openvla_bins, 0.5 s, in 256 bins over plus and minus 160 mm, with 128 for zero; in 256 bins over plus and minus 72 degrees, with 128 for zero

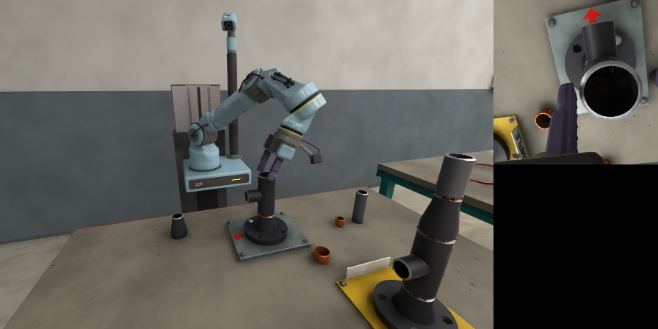R 60 27 565, -40 90 16, -29 -30 91, 60. Base. Camera 406, 0 -95 -32

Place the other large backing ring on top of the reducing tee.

168 128 83 131 89 110 213 128 128 128
